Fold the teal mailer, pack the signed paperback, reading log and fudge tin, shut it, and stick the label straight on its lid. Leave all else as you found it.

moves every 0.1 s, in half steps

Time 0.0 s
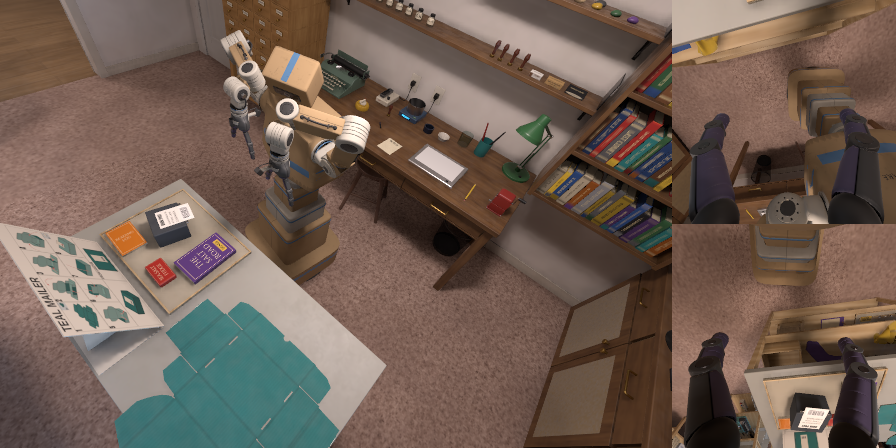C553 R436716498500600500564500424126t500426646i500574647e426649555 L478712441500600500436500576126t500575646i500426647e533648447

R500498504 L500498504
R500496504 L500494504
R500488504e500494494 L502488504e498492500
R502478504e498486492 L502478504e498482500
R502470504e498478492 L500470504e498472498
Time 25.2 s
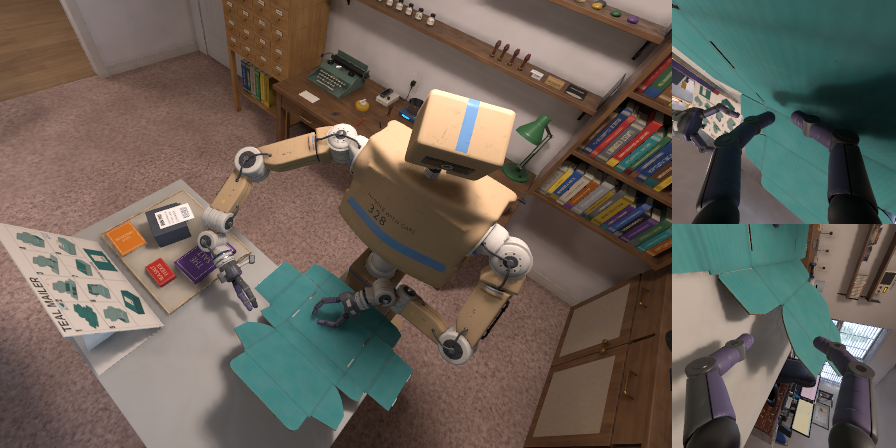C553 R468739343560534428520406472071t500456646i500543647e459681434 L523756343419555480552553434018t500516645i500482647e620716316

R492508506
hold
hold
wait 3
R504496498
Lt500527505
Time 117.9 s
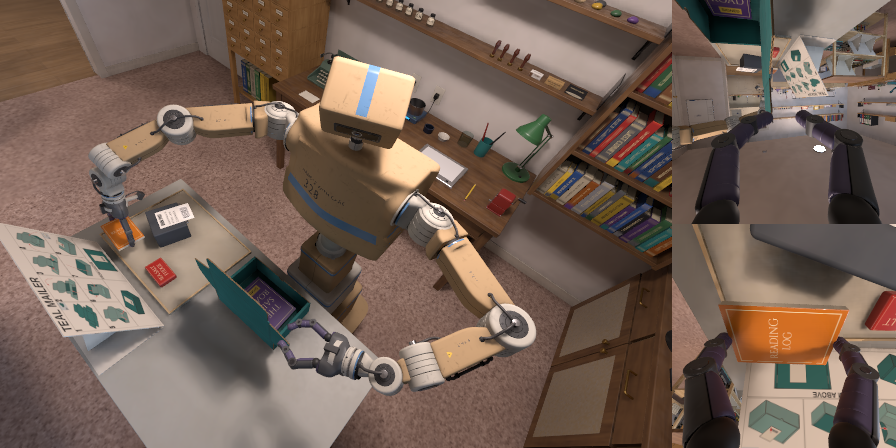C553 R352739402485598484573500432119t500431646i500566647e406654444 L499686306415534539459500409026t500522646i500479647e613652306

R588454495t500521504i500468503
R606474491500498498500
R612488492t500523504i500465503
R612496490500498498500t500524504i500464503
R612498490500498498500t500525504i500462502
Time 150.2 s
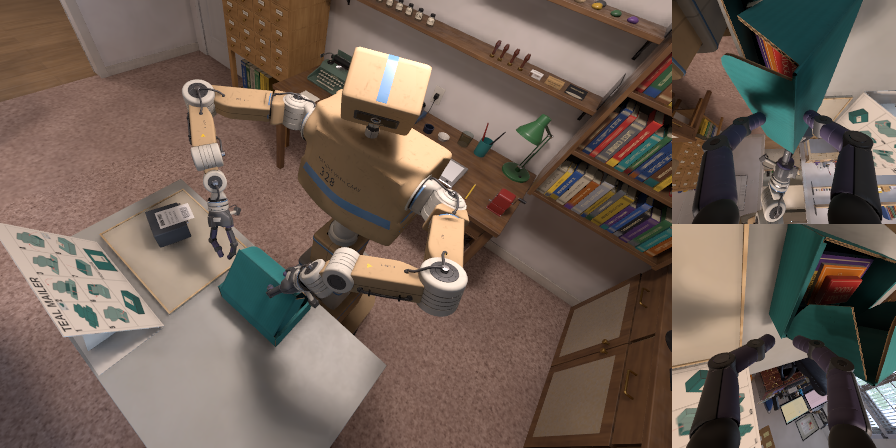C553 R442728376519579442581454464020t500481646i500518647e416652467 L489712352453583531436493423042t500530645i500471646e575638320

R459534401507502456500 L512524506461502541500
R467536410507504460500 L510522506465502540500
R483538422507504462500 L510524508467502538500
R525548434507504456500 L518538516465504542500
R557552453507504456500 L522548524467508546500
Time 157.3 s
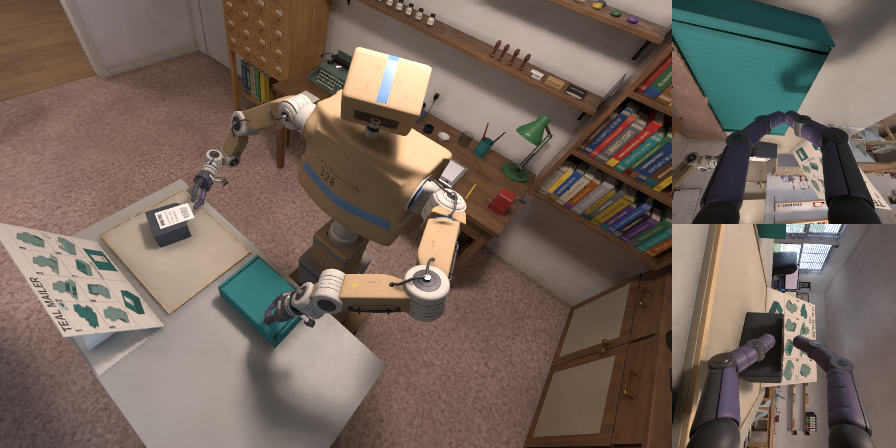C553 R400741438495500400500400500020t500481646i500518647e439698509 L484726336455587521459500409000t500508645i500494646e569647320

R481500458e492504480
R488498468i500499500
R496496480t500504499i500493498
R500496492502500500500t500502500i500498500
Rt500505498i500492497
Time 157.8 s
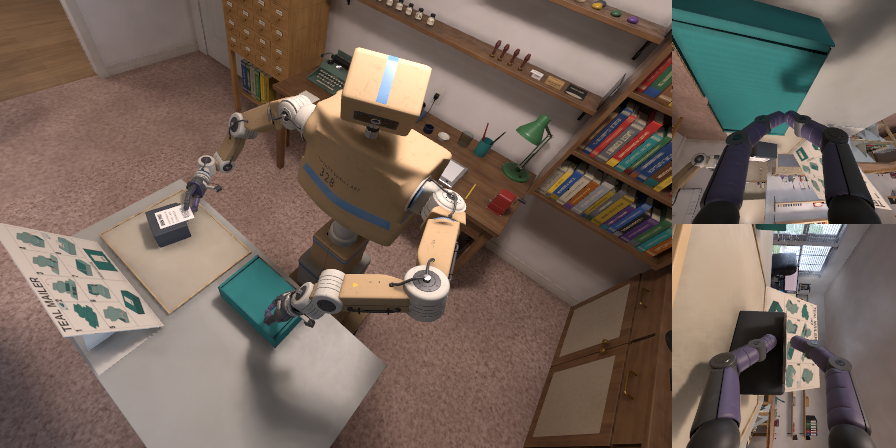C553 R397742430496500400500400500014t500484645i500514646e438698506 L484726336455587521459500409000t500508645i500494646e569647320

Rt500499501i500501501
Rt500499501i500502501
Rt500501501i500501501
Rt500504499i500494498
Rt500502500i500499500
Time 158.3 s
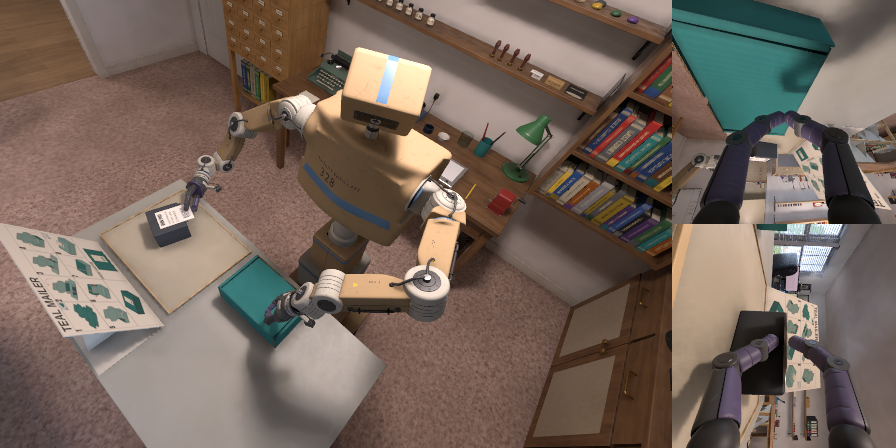C553 R397742430496500400500400500009t500486645i500511645e438698506 L484726336455587521459500409000t500508645i500494646e569647320

Rt500504499i500493498
Rt500509497i500487495
Rt500515493i500478489
R504496500t500514493i500477488
R504498500t500508496i500482491
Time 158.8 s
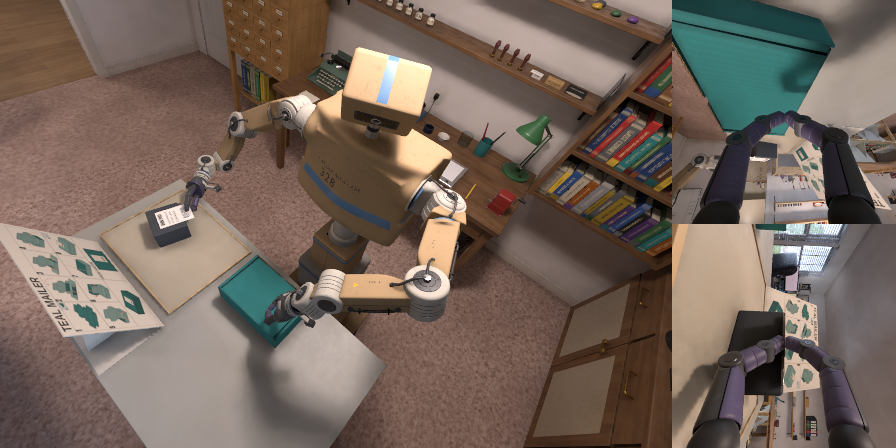C553 R397741430496500400500400500000t500495642i500507644e437698506 L484726336455587521459500409000t500508645i500494646e569647320

Rt500501500i500492497
Rt500503499i500489495
Rt500511495i500478488
Rt500519489i500468478
Ri500467478
Rt500519489
Ri500467478
Li500504498
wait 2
R504476500
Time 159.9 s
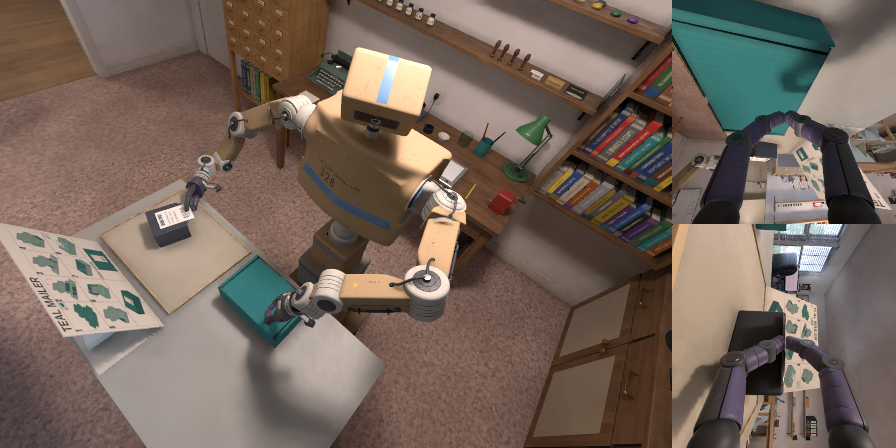C553 R397741430496500400500400500000t500496643i500506644e437698506 L484726336455587521459500409000t500508645i500495646e569647321

R506452502
R512432502 L504496498
R518420496
R542434473504496496500
R567458447508490492500 Li500503499
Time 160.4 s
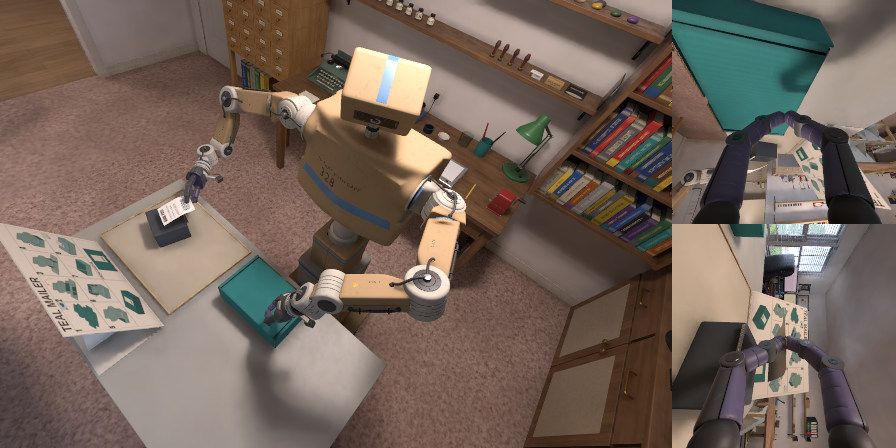C553 R403725426497503400498400498000t500496643i500506644e431677515 L484726335455587521459500409000t500508645i500495646e569647320

R583476433510488488500
R585486431510488488500 L502498500
R587490431510488490500 L502498500
R587490429510488490500
R587492427510488488500
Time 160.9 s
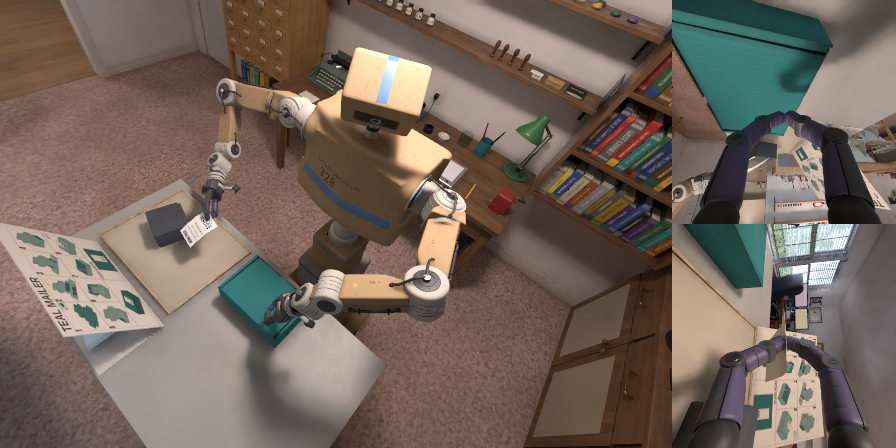C553 R426722408507511401488401488000t500496643i500506644e429671515 L484726335455587521459500409000t500508645i500494646e569647321

R587492425510488488500
R587490427512488488500
R587490427512490488500e487530458 L504496498
R585490429510490488500
R585492429510488488500
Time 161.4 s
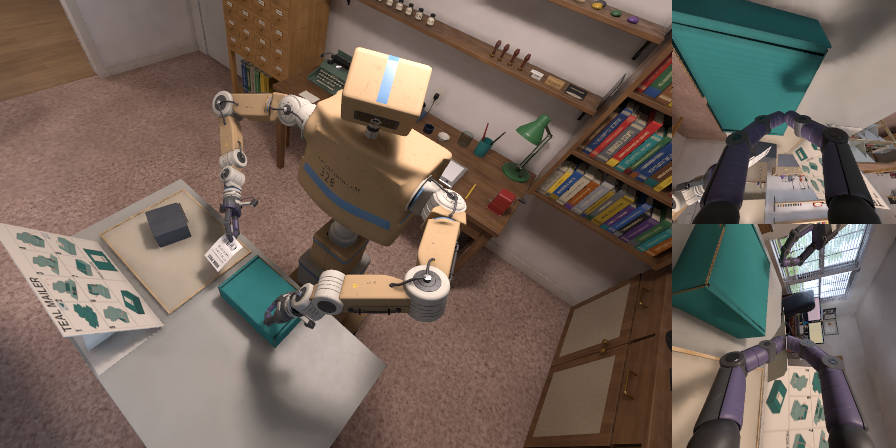C553 R449721388518519404479405477000t500496643i500506644e426679506 L484726335455587521459500409000t500508645i500494646e569646320

R587492427512488488500
R585490427512490490500
R585492429510490490500 L504498500
R587492429510490488500e499536408 L504498500500498500500
R585492429512490488500e501528400
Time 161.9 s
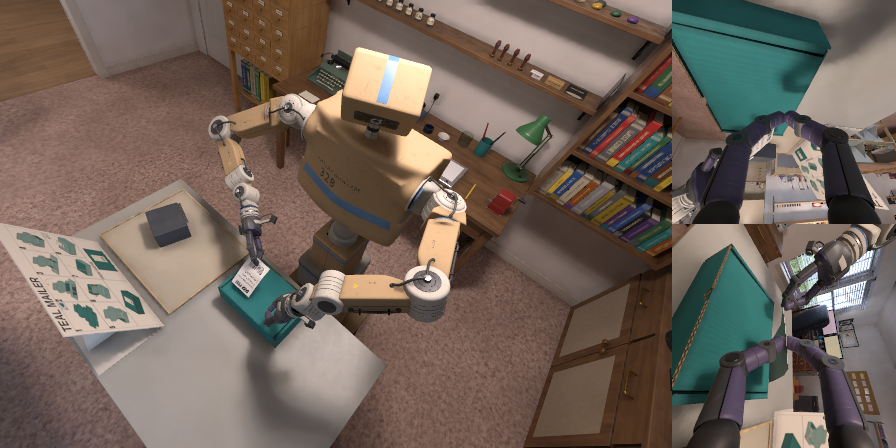C553 R472720368530526408472410466000t500496643i500506644e426691485 L484726335455587520459500409000t500508645i500494646e569647320

R577492435510492490500e507522406
R551492461506494494500
hold
hold
R500498504
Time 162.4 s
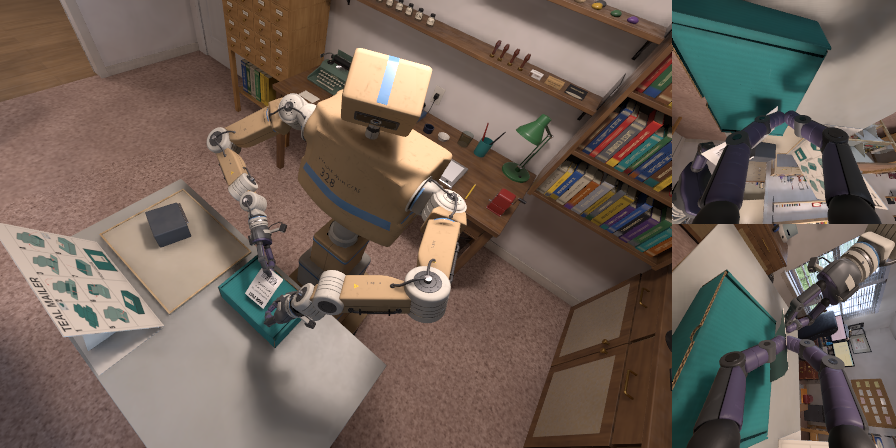C553 R481719362534528410470413461000t500496643i500506644e427694473 L484726335455587520459500409000t500508645i500494646e569647320

hold
R502498500 L502498500
hold
R500498502
hold
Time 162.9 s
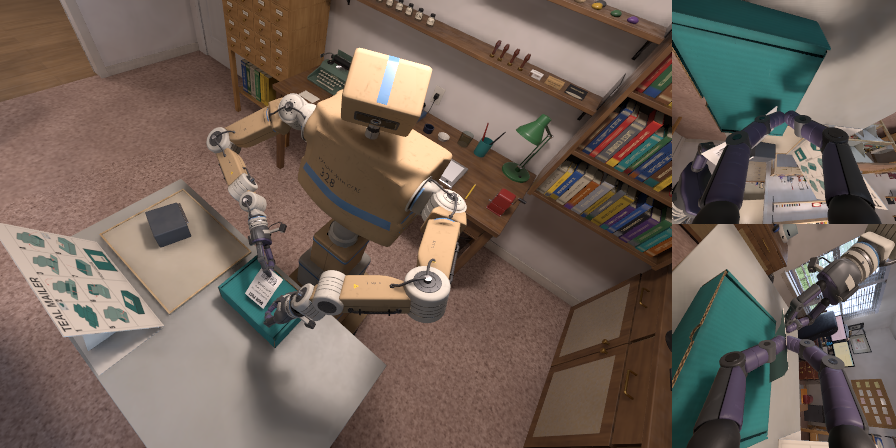C553 R481719361534528410470413461000t500496643i500506644e427694473 L484726334455587520459500409000t500508645i500494646e569647320

hold
hold
R492512492500506500500 L498502506
R484528486500510500500 L496506514
R490532492504506498500 L494508518
R502530504506504496500 L494506516
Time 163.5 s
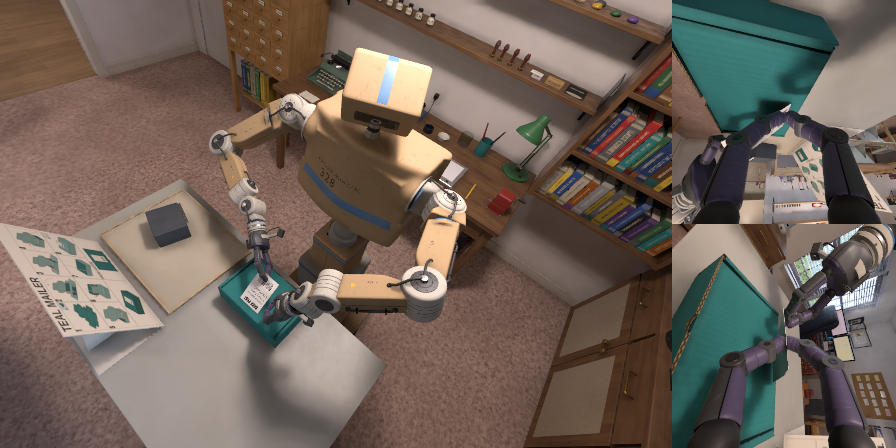C553 R478724359531529409467414461000t500496643i500506644e429697472 L483728337455587520459500409000t500508645i500494646e568648321

R508530510508502494500 L494506516
R512528512508500494500 L494508516500502502500
R510524510512500490500 L494508516
R508524508520500484500 L494508516500500500500
R502520502532500474500 L494508516
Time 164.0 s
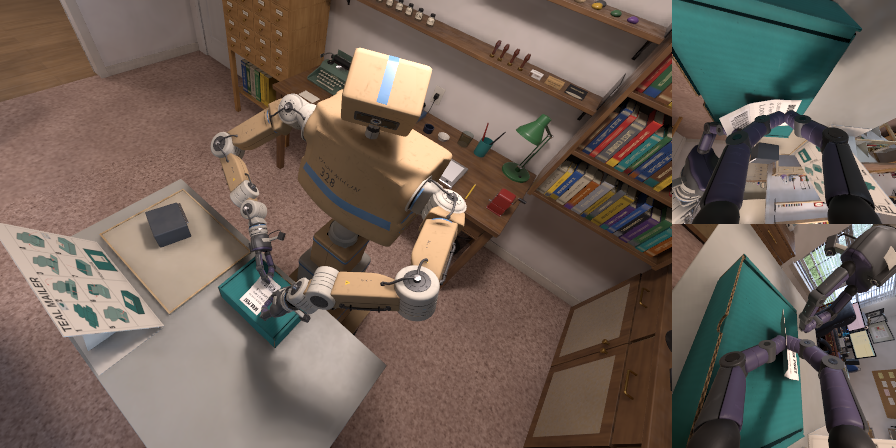C553 R480733362533536413460422452000t500496643i500506644e430698472 L480730341454587521459500409000t500508645i500494646e565650322

R498514496540500469500 L494510516
R498506496530500476500 L494524522
R500500500 L494536528
L496536522
Rt500514492i500474484 L500530510
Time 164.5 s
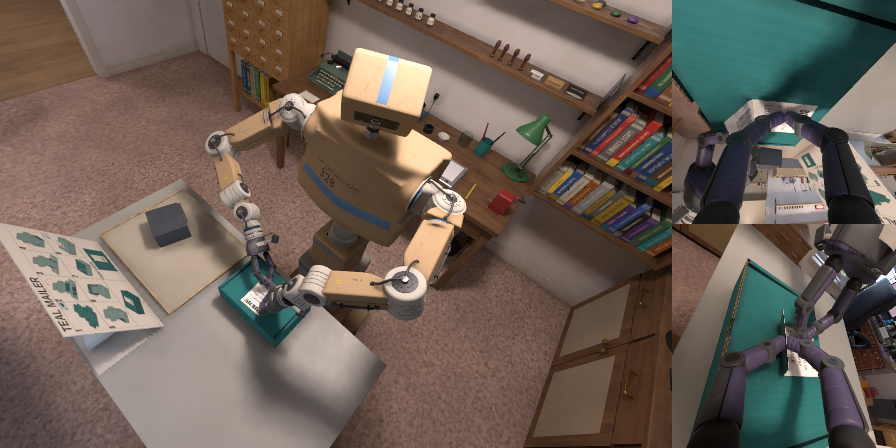C553 R479735362539547421449440438000t500496643i500506644e428694467 L478738346454586521459500409000t500507645i500494646e561655324

R502494500t500505498i500491496 L506520502t500494497i500510495
R500492498t500499500i500501500 L506520502t500484492i500524486
R500490496t500497500i500503500 Lt500475486i500536475
R500490496t500500499i500500499 Lt500475486i500536475
R500490496t500499500i500501500
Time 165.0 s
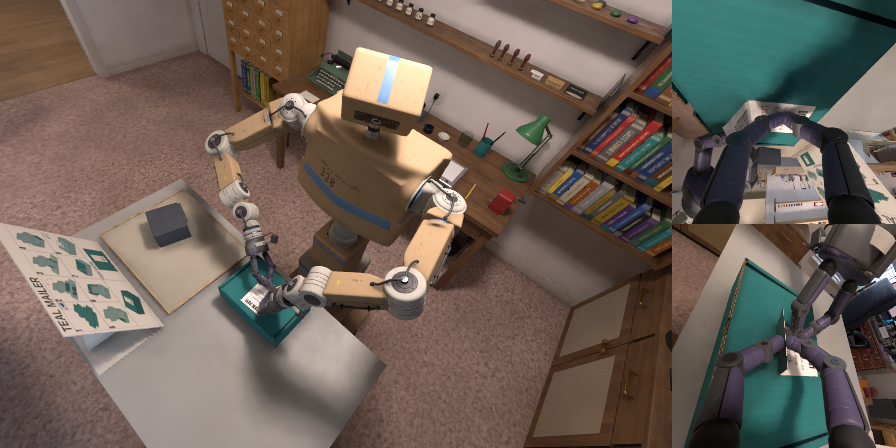C553 R479735361539548421449440438000t500492643i500508645e427693466 L477738345453586520459499409000t500505643i500495645e561655324

R500490496t500495500i500506500
Rt500490501i500509501 Li500537475
R502492498t500489502
R502492498t500487503i500507502
R500494496t500489502
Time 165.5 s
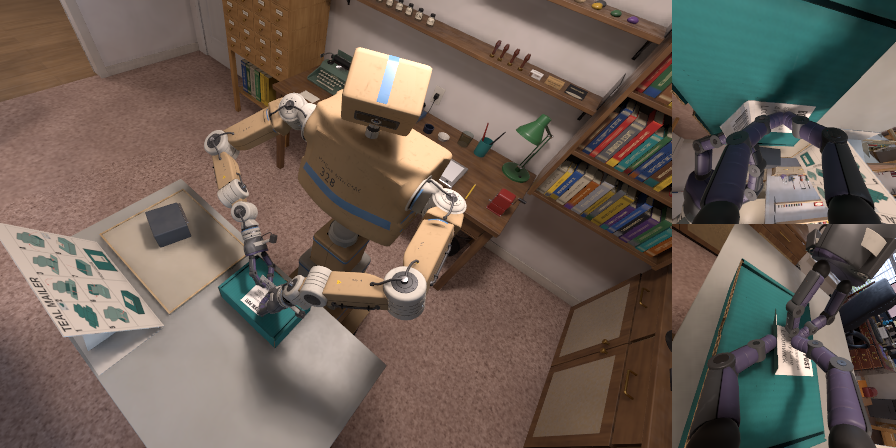C553 R478733360539548421449440438018t500482644i500516646e427693466 L477738345453586520459499409000t500505644i500495645e561655324

R496500500t500490502i500503501
R492506502i500502500
R496508498t500495502
R500504494t500499502
R506500490t500501501
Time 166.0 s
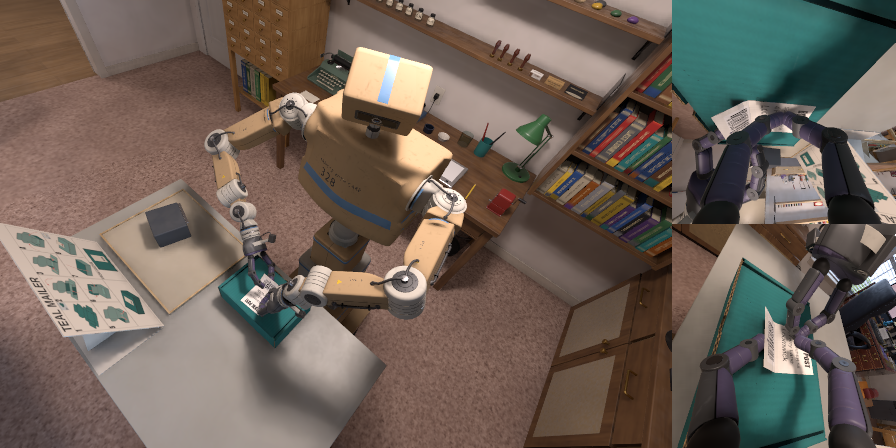C553 R478734360540547422449440438030t500473646i500520646e427693466 L477738345453586520459499409000t500505644i500496645e561655324

R512496488t500502501
R512490496t500500501e498494492
R512482504t500498502
R512476510
R512472514t500501500
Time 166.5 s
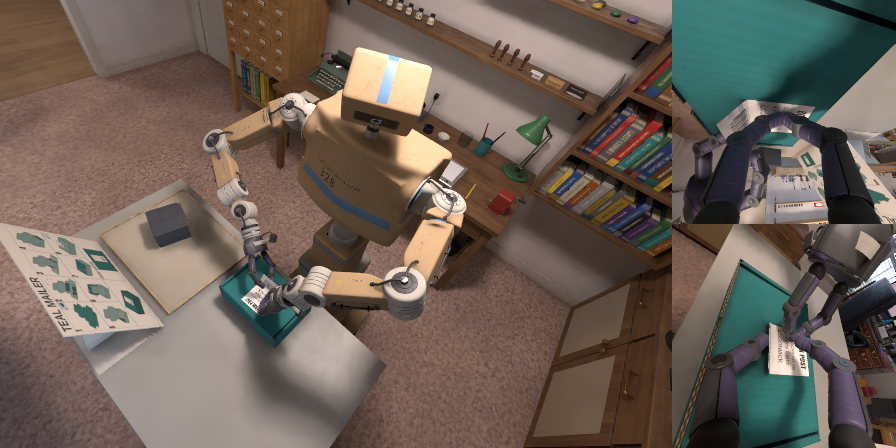C553 R478732360539548421449440438029t500474648i500520646e426691466 L478738346453586521459500409000t500504643i500495645e561655324

R510468516t500504499
R510460518t500507498
R510456520t500510497
R510454522t500511496
R508464518t500513495
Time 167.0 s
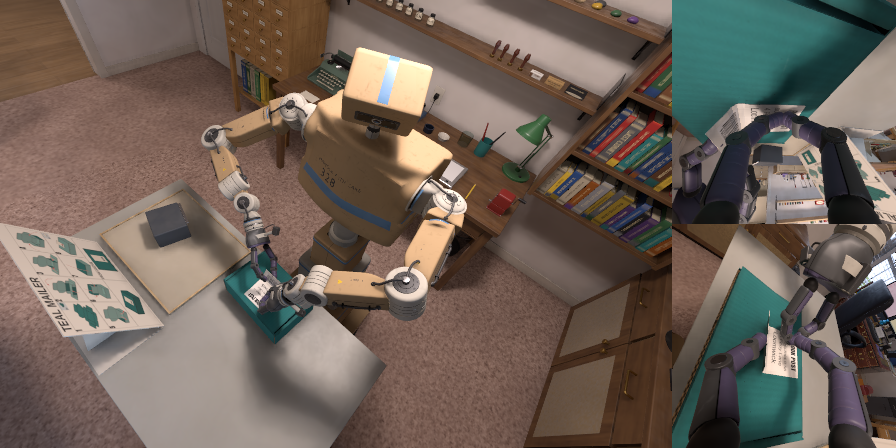C553 R479726364538548421449439439032t500471649i500520646e424689468 L477736346453585522458500409000t500505644i500495644e561655324

R504476510t500514494 Lt500476486
Rt500514494 Li500536476
Rt500514494
R500486504502500496500t500514494
R498488502514500484500t500514494
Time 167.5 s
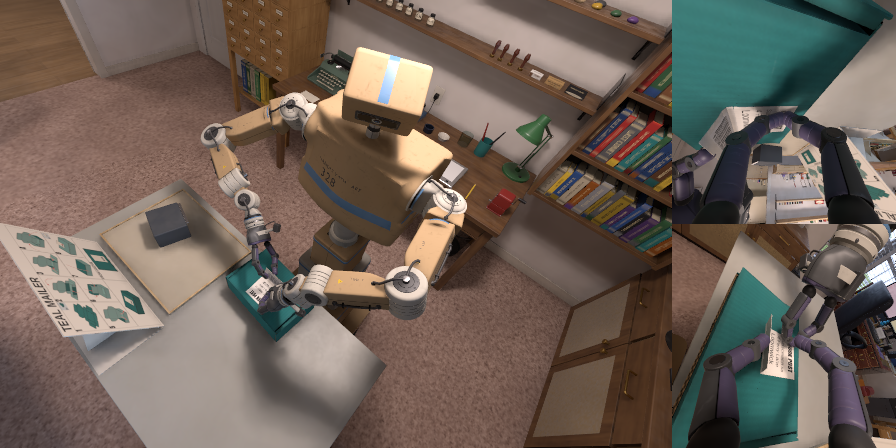C553 R480724364539548421449440438028t500476646i500520646e424688468 L477736346453585521459500409000t500505644i500495644e561655324

R494490500526500470500t500514495
R492492498532500464500t500513495
R492492498534500464500
R494494498536498465500
R494500500534498466500t500496502
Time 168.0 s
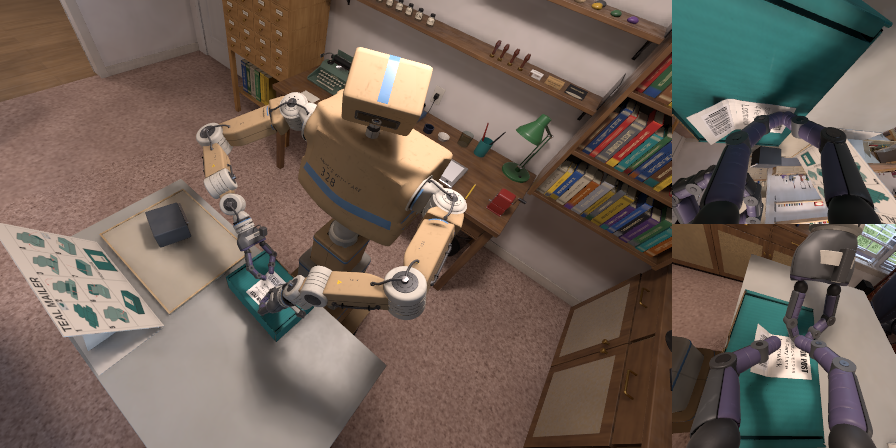C553 R479724364554555437436478426014t500489641i500520646e423683461 L478738346453586521459500409000t500504644i500495645e561655324

R498500498522500478500t500491504
Rt500491504
hold
R502498502
hold
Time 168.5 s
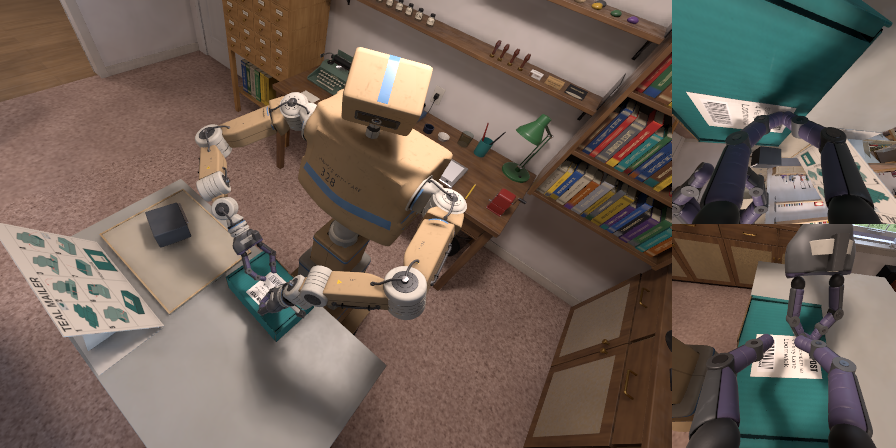C553 R479724364560555442435491425024t500480646i500520646e423682458 L478738346453586521459499409000t500504644i500495645e561655324

R502498506498498504500e496492502 L506516502
R502496530486492522500e488488530 L508500504500498496500
R503490558471488540500e483488560 L510484510502494498500
R505488574465484548500 L519480536502492500500i500537474
R507486576463482551500 L531482564502490502500t500476485e510494494
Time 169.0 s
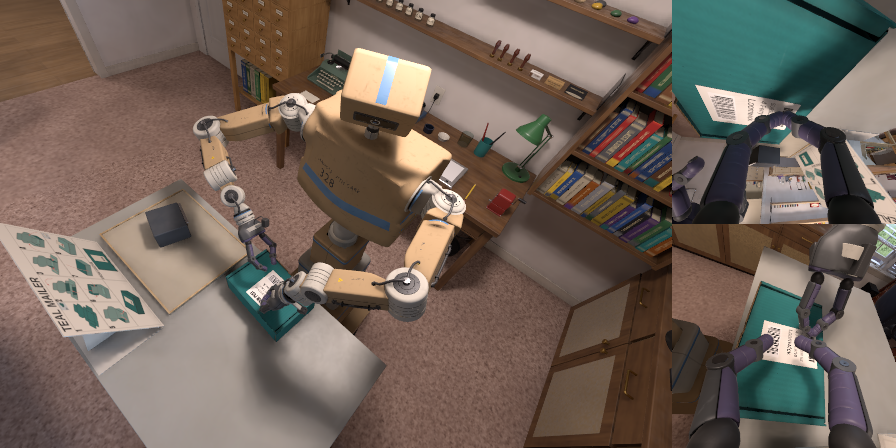C553 R478723374551558436447463424024t500479646i500520646e420680469 L479736349453586520462501407000t500504644i500495646e562654323

R501490572463482551500 L537492579504490502500e502500496
R493494566463484549500 L535500572504490500500e496504500
R481498558463484547500 L521516544504492500500
R469500556463482549500 L510528518502494500500
R459502547465482552500 L504518504
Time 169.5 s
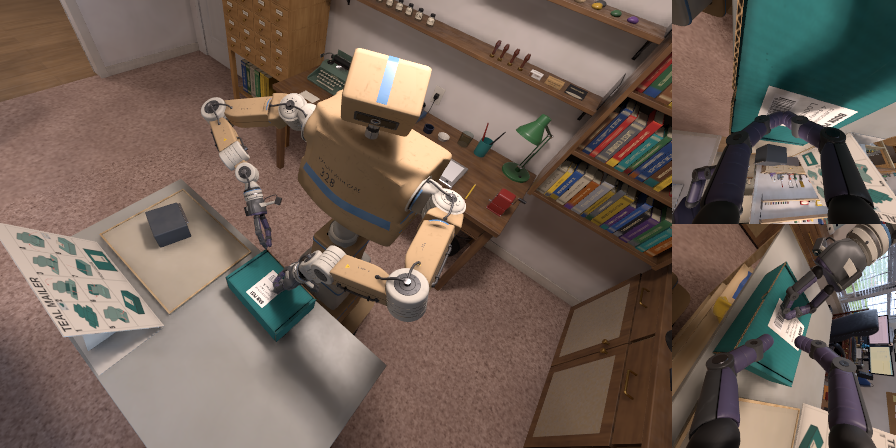C553 R473722391535554423486422439024t500479646i500520646e421678493 L485738363451585518470503405000t500504644i500495646e563656323

R451504545463484551500 Lt500482490i500531481
R447504541463484549500 Lt500477486i500537474
R449504537465484548500
R470504522478490530500 Lt500476485
R490500508
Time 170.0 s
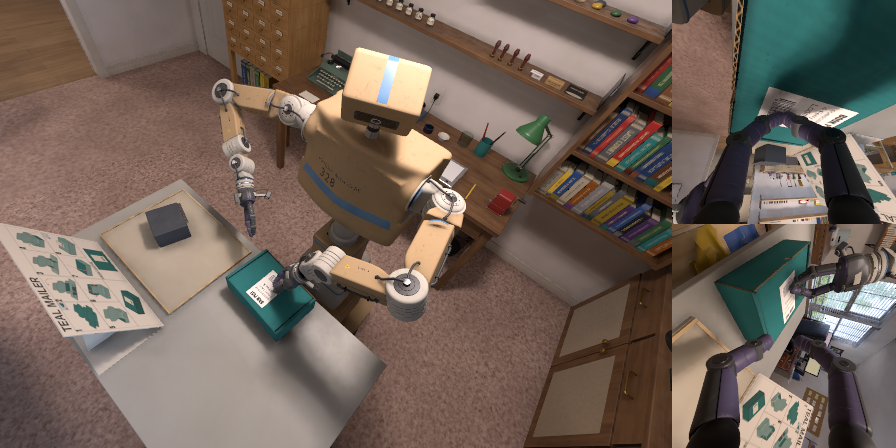C553 R460723401527541413528410466024t500479646i500520646e426671511 L485738363450585517471503404000t500504644i500495646e563657323

R502498500498500502500
hold
hold
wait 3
R504496498
hold
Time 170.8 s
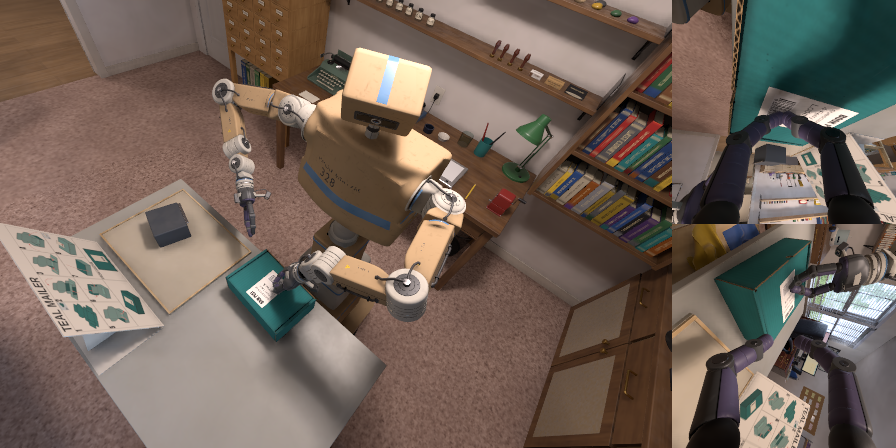C553 R460723401526541413528410467024t500479646i500520646e426672511 L485738363450585518471503404000t500504644i500495646e563657323

R504498500
hold
hold
L516466488504494500500
L530430472506488500500
L549428451504486502500
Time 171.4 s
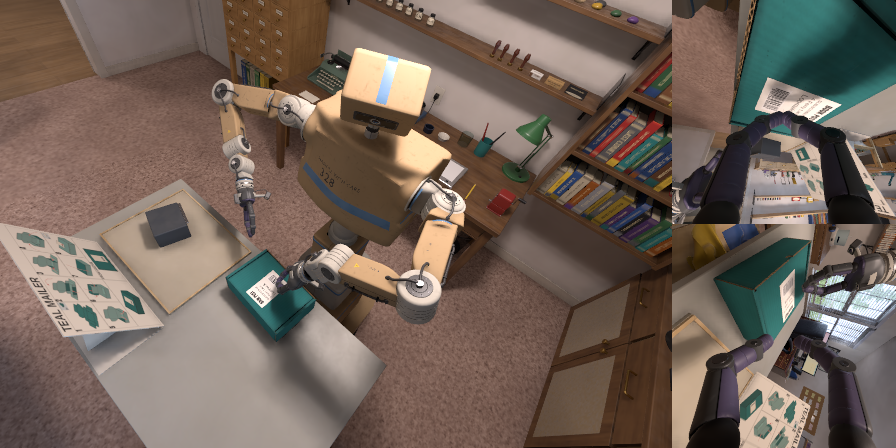C553 R460723400526541413528410467024t500479646i500520646e426672511 L489729359449584517476505403000t500504644i500495646e567653321

L565446433504486502500
L571460423506486500500e598476473
L573464419506488500500e602476481
L573464419504488502500
L567468427504488502500
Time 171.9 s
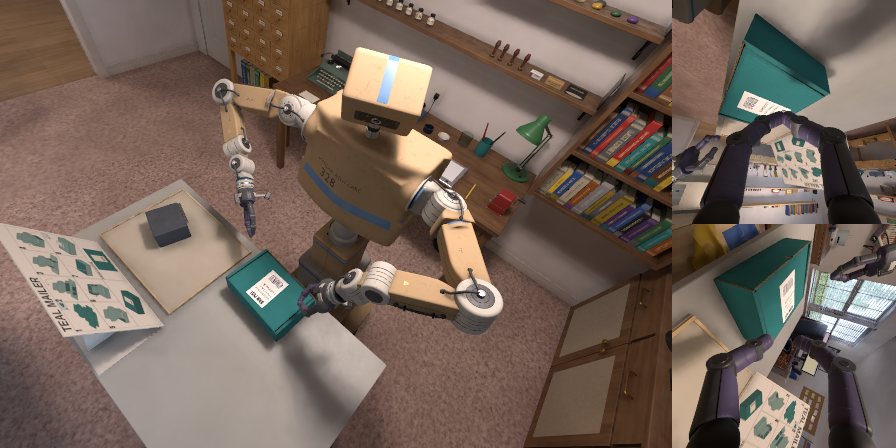C553 R461723400526541413528410467024t500479646i500520646e426671511 L508719339445583513489509401000t500504644i500495646e595646315

L541480457502492500500t500482490i500531481
L516492484t500488494i500522488
Lt500495497i500513494
Lt500501500i500503499
Lt500501499
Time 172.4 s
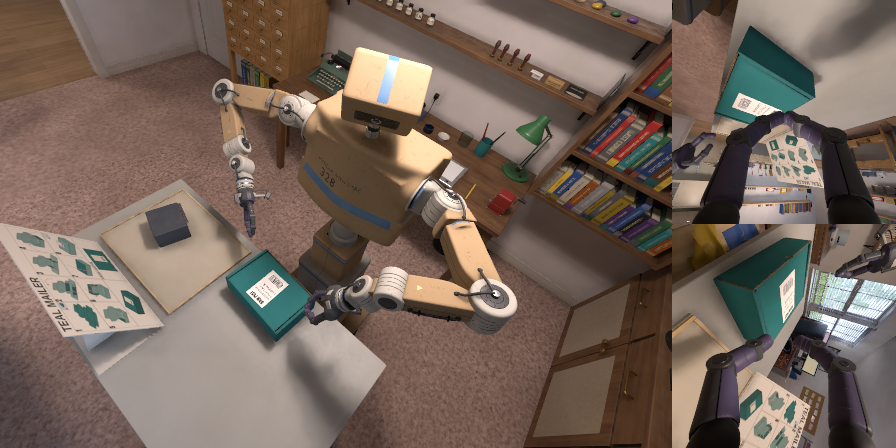C553 R460723400526541413528410467024t500479646i500520646e426671511 L511718335446583513491509401000t500507645i500494646e602646315

Li500502499
R504496502
hold
R502498502
hold
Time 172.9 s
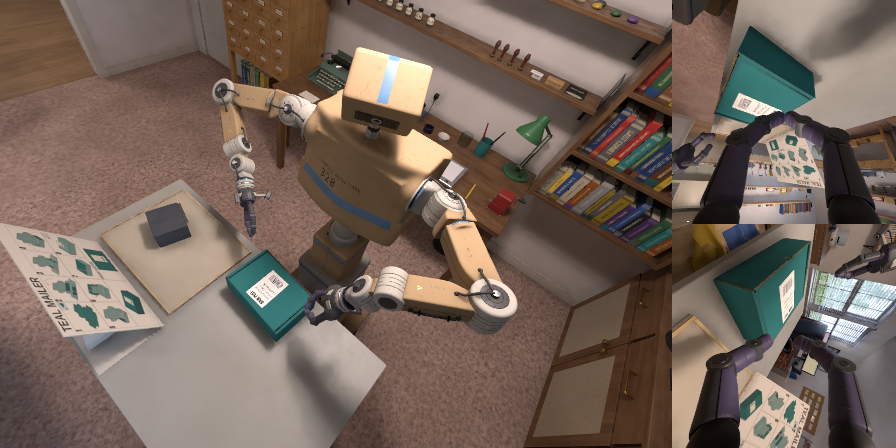C553 R461723401526541413528410466024t500479646i500520646e426671511 L511718335446583513491509401000t500508645i500494646e602646315

Li500503499
hold
hold
hold
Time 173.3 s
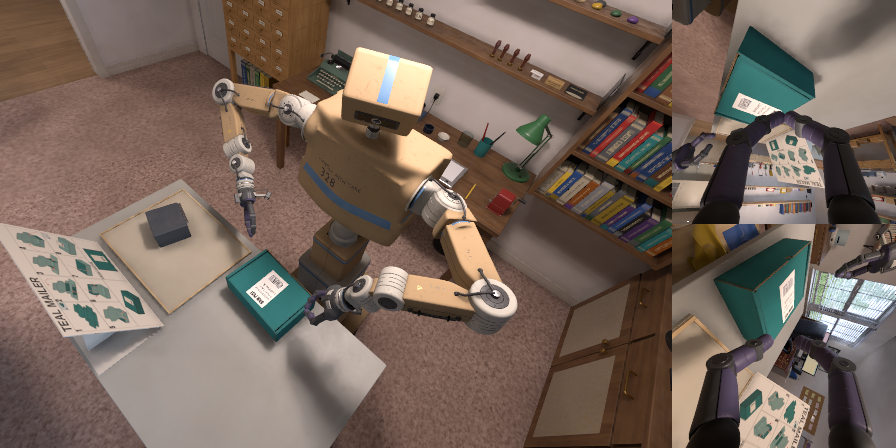C553 R461723401526541413528410466024t500479646i500520646e426671511 L511718335446583513491509401000t500508645i500494646e602646315

hold
hold
hold
hold
hold
hold
hold
Lt500498500
hold
hold
Li500504498
Lt500498499
hold
hold
hold
hold
hold
Li500503499
done
